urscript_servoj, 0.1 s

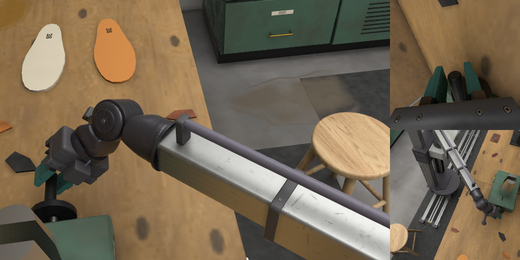R joints 44 170 170 36 -58 -144, 716 -515 953, 73 -1 -68, -68 1 -73, 30. Torso joints 608. Camera 552 46 1621, -12 -68 -72, -99 17 0
servoj([0.7683, 0.170, 0.170, 0.6342, -1.0133, -2.5176])
rq_move(173)
set_torso([0.608])

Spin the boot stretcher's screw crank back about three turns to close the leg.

servoj([0.7662, 0.169, 0.169, 0.6363, -1.0117, -2.5172])
rq_move(182)
